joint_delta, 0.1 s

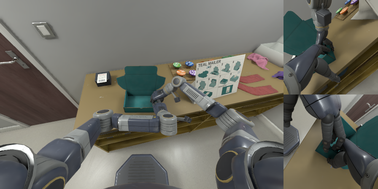R joints 40 60 -82 72 92 -72 -68, 496 -115 820, 0 -1 -100, -3 100 -1, 5, tips 14 36 123, 21 56 124, 4 56 122, -13 59 120, -28 59 109. L joints -13 49 -78 93 1 -102 87, 395 -125 865, 16 -1 -99, -99 0 -16, 96, tips 15 12 123, 21 -105 124, 4 -123 118, -12 -107 122, -28 -105 102. Torso joints 561. Base. Head -1 51. Camera 105 -2 1417, 63 -1 -78, -1 -100 0

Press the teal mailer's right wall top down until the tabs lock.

R495500501493502501496496t498512496i500495498m500497499r500500500l500500500 L506489519481552516482499t500500500i500500500m500549506r500500500l500501501 T499 B500500500
